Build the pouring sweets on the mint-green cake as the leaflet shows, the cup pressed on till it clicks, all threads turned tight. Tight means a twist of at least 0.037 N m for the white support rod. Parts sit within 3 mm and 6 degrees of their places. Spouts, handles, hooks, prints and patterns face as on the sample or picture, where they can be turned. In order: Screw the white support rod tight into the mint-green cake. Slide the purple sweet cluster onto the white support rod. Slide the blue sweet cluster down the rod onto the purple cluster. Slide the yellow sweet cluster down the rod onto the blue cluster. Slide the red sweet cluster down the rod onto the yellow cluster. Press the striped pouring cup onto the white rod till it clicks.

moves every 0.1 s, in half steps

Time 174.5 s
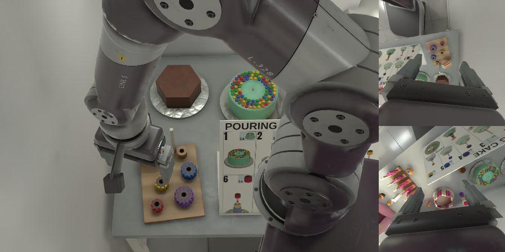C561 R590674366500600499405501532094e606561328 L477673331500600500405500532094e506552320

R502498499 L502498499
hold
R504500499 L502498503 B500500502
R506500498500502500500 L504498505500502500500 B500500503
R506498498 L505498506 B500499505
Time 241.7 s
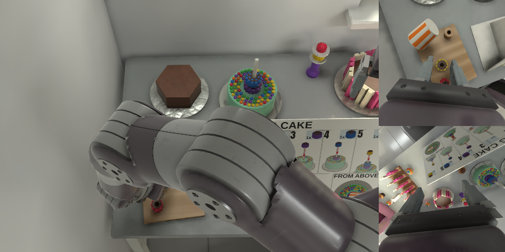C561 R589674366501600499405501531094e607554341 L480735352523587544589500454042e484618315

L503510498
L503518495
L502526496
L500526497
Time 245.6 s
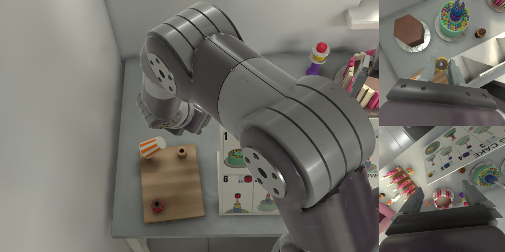C561 R589674366501600499405501531094e607554341 L504706377528587540582500442033e504591331

L575468573500512497500
L574468572502510499500
L572468573502510499500
L572468573502510499500
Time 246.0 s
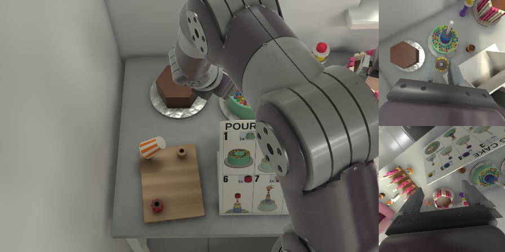C561 R590674366501600499405501531094e607554341 L520699393532587538577500436033e514588340

L572468573502510499500
L567472567500510500500
L560478560500508500500
L542488544502506499500
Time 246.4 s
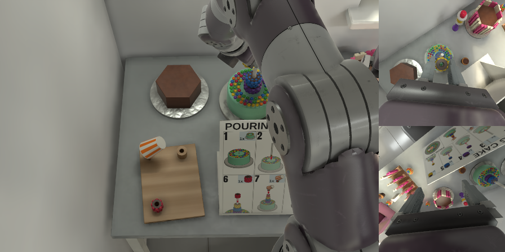C561 R590674366501600499405501531094e607554341 L533694408534587535572500431033e524587347

L525496526502504499500
L511502511
L504506502
L500506500
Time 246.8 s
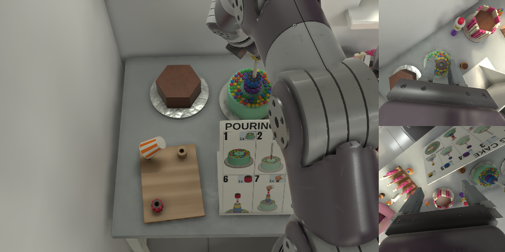C561 R590674366501600499405501531094e607554341 L537694412535587535571500430033e525589349

hold
hold
L500498497
hold
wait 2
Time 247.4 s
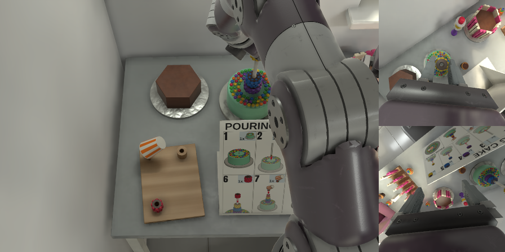C561 R590674366501600499405501531094e607554341 L537695412535587535571500430033e525590349

L502502496
L502506496
L502512496
L500526497
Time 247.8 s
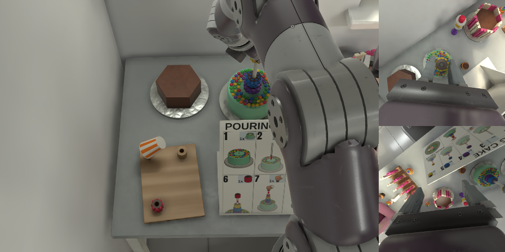C561 R590674366501600499405501531094e607554341 L537697411535587535571500430033e525591349

L502540499
L500556500
L500564500
L500556500
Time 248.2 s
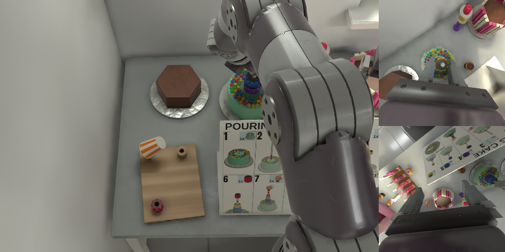C561 R590674366501600499405501531094e607554341 L537710411536587535571499430033e525601352

L500540500
L502522499
L500508497
hold
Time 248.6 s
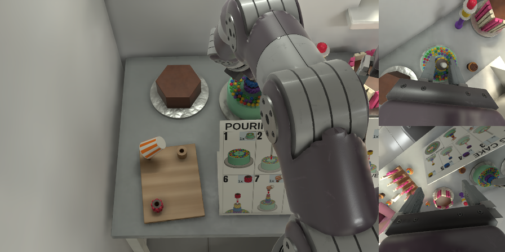C561 R590674366501600499405501531094e607554341 L537714411535587535571500430033e525606352

hold
L502502499500500500510
L502500499500500500509
hold
L500498497
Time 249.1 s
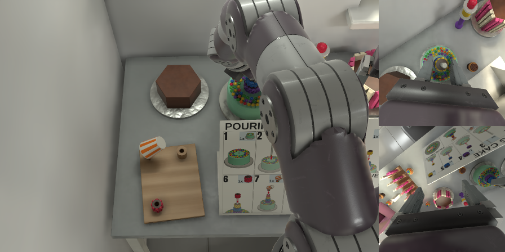C561 R590674366501600499405501531094e607554341 L537715411535587535571500430042e525607352

L499498496
L498496494
L493490491
L484484482
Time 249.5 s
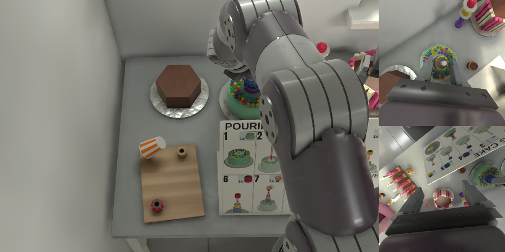C561 R590674366501600499405501531094e607554341 L536714410535587535571500430042e524606352

L471478472
L460478462500498500500
L446480456500494500500
L430488453500492500500
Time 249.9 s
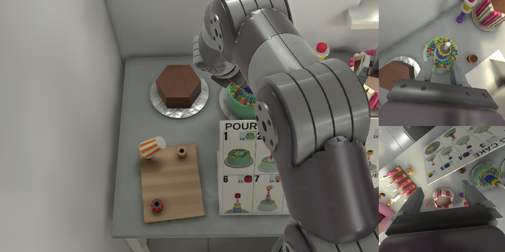C561 R590674366501600499405501531094e607554341 L528710403535587536573500431042e518600348

L421496448500490500497
L418504444500488500500
L424512435498488501497
L433520428498486501500
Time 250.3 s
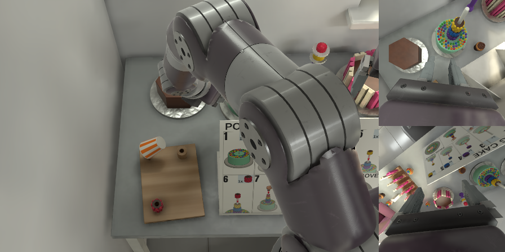C561 R589674366501600499405501531094e607554341 L511711391532586539578500437036e507599340

L441526422498486501500
L448532417500486500500
L449532415501488502500
L451532414500488503500
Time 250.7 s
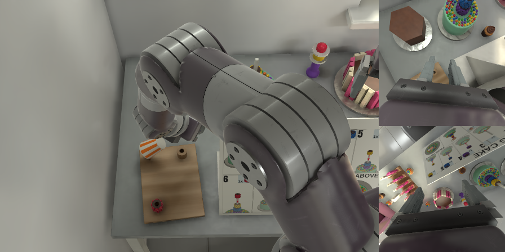C561 R590674366501600499405501531094e607554341 L500716376529586542583499444036e498602330

L451534414498486501500
L451534414498486501500
L451532414498486501500
L451532414498488501500
